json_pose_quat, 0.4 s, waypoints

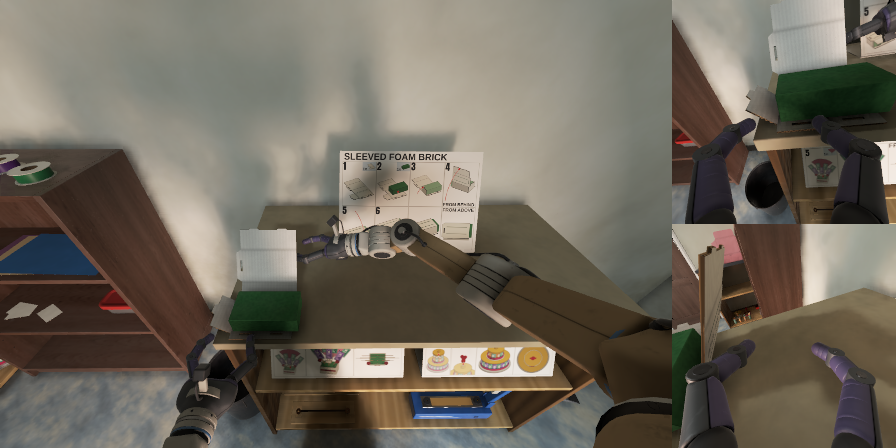R 617 -125 57, 56 76 -33, 75 -64 -19, 66, tips 0 -42 146, 0 41 146. L 431 83 26, 92 -30 -24, -33 -94 -11, 67, tips 0 42 146, 0 -41 147. Base. Camera 102 -32 549, 73 -29 -62, -36 -93 0
{"right": {"position": [0.617, -0.125, 0.057], "rotation": [0.310, -0.761, -0.293, -0.489], "gripper": 0.066, "thumb": [0.000, -0.042, 0.146], "index": [0.000, 0.041, 0.146]}, "left": {"position": [0.431, 0.083, 0.026], "rotation": [0.063, 0.770, -0.166, 0.613], "gripper": 0.067, "thumb": [0.000, 0.042, 0.146], "index": [0.000, -0.041, 0.147]}, "base": [0.000, 0.000, 0.000]}

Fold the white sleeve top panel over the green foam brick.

{"right": {"position": [0.617, -0.125, 0.056], "rotation": [0.308, -0.762, -0.295, -0.488]}, "left": {"position": [0.434, 0.086, 0.026], "rotation": [0.062, 0.769, -0.165, 0.614], "gripper": 0.066}, "base": [0.001, 0.000, 0.000]}
